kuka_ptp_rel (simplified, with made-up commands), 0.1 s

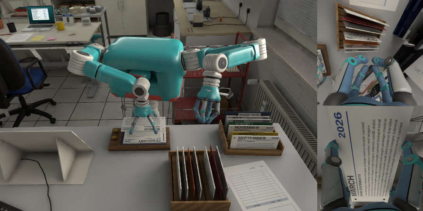R joints 114 16 -92 90 -71 70 125, 374 70 845, 0 0 -100, -83 56 0, 126, tips 0 -82 118, 82 0 117, 0 81 118, -82 0 117. L joints 108 91 -85 112 -85 68 117, 516 349 1026, 52 -9 -85, 30 95 9, 15, tips 0 14 123, 14 0 123, 0 -14 123, -15 0 123. Torso joints 322. Base. Camera 1230 325 1583, -80 -17 -57, -19 98 -2

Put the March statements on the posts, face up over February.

R: PTP_REL {A1 -0.09, A2 -0.05, A3 -0.09, A4 0.04, A5 -0.10, A6 -0.11, A7 0.06}
L: PTP_REL {A1 0.17, A2 -1.75, A3 -0.22, A4 -2.87, A5 0.30, A6 2.50, A7 5.08}
